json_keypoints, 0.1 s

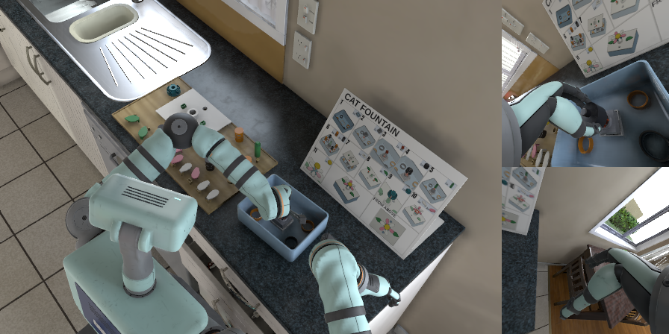R 365 -363 284, 0 0 -100, 64 -77 0, 81, tips 13 -10 103, 18 89 104, 3 90 105. L 508 -16 87, 3 0 -100, -86 -50 -3, 34, tips 12 -14 104, 20 -61 105, 6 -61 106. Base. Camera -83 -455 1269, 43 41 -80, 69 -72 0
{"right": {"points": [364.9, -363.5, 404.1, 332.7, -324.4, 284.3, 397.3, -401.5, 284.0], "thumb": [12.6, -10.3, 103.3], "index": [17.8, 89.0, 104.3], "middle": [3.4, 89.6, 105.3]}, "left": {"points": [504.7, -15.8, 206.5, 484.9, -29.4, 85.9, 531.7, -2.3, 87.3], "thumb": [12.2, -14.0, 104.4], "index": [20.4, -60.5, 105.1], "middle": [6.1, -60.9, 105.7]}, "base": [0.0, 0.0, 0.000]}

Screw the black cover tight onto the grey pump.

{"right": {"points": [365.0, -363.3, 404.1, 332.8, -324.3, 284.2, 397.4, -401.3, 284.0]}, "left": {"points": [506.8, -15.5, 201.7, 490.9, -25.1, 81.6, 524.5, -5.7, 81.9], "thumb": [12.6, -29.3, 102.3], "index": [19.6, -54.4, 104.0], "middle": [5.7, -52.5, 103.4]}, "base": [0.0, 0.1, 0.000]}
